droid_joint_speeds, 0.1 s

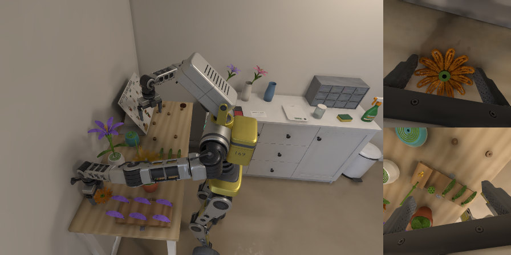R joints 110 33 -96 97 -73 93 -81, 440 -120 282, 0 0 -100, -58 -81 0, 110. L joints 81 20 -115 32 -70 68 -161, 600 280 20, 0 0 -100, 16 -99 0, 92. Torso joints 468. Base. Camera 25 753 1031, 15 -73 -66, -97 -23 4

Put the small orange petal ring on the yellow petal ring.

[0.00, 0.01, 0.00, 0.01, 0.00, 0.00, 0.01, 0.00, 0.24, 0.18, -0.03, 0.40, -0.05, 0.08, 0.19, 0.16, 0.001, 0.000, 0.000, 0.00]
